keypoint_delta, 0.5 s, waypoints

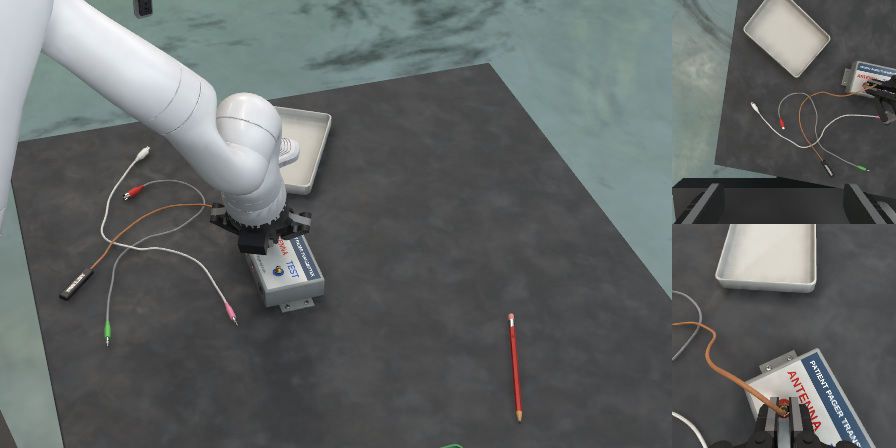R -55 993 1076, 6 87 50, 99 0 -11, 8. L -230 723 1221, 0 100 0, 51 0 -86, 85. Camera 1903, 3 67 74, 100 -4 0

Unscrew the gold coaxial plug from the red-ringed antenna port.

R538500505442500477429500503 L500500500
